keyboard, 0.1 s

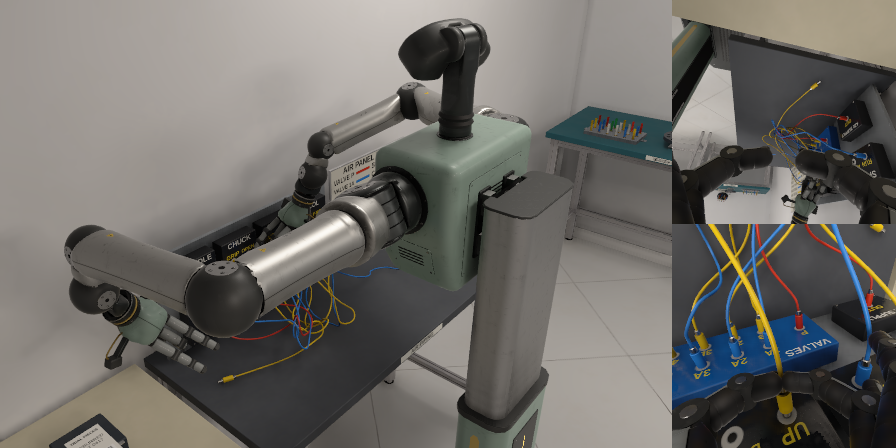R -164 858 1459, -39 92 -8, -65 -33 -68, 0, tips 0 -10 129, 23 78 145, 0 5 131, -23 78 145. L -329 747 928, 30 83 47, -84 0 54, 17, tips 0 18 128, 23 -100 131, 0 -16 131, -23 -100 131. Base. Camera 1077, -1 47 88, 100 2 0

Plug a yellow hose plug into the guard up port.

R> a1 w1 thumb 0 -1 1 index 0 4 -2 middle 0 2 1 ring 0 4 -2
